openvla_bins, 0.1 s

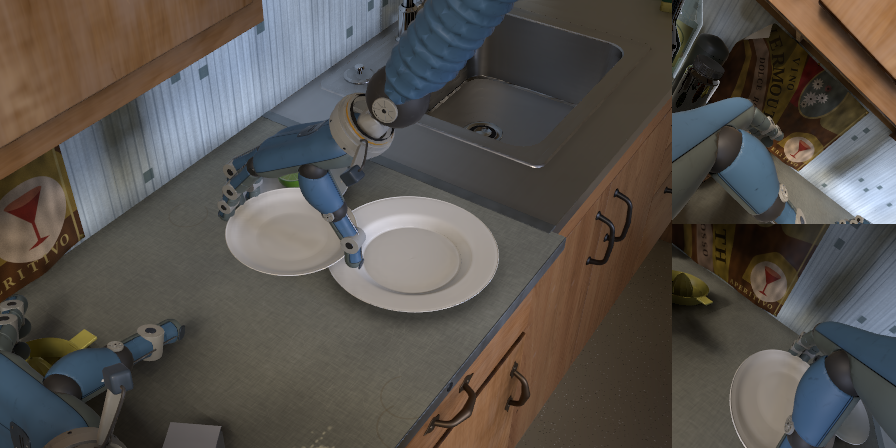R -68 15 1315, -4 76 64, -87 -34 36, 154, tips 27 -33 187, 38 185 189, 7 184 191, -22 175 190. L -277 114 976, 19 -37 91, 98 9 -17, 154, tips 26 17 196, 37 -167 199, 7 -168 200, -22 -169 194. Camera 939, -3 -76 -65

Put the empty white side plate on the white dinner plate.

147 126 129 128 131 131 255 128 128 128 128 128 128 128 128 128 128 128 128 128 128 128 128 128 128 255 128 128 128 128 128 128 128 128 128 128 128 128
